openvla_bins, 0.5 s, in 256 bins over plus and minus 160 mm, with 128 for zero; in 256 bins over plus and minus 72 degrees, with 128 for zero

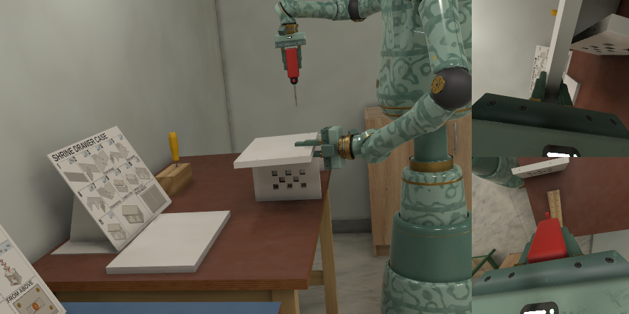R 213 -340 2103, 12 97 21, -98 8 18, 42. L 180 -23 1576, -88 3 47, 13 97 19, 17. Base. Camera 1297, -11 -97 -21

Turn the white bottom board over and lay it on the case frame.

142 193 188 129 132 129 74 128 128 128 128 128 128 0 128 128 128
